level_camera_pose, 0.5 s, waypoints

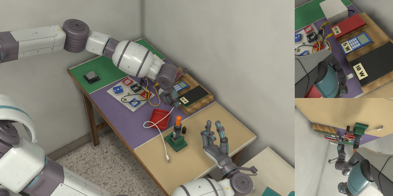R 274 981 755, -11 -69 71, -58 63 52, 12, tips 21 35 153, 23 81 155, 9 55 93. L 151 1192 1035, 43 84 -33, 48 -53 -70, 0, tips 24 -49 134, 28 -65 136, 9 -56 79. Base. Camera 1234, 1 74 68, 100 -1 0
R568745439489431571442563552012t500500500i500500500m500500500 L538798509543584467548447430000t500500500i500500500m500500500 B500500500

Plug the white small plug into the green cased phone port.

R569745439489431571442563552012i500501500 L540798511543584467549447431001t504476484i505523482
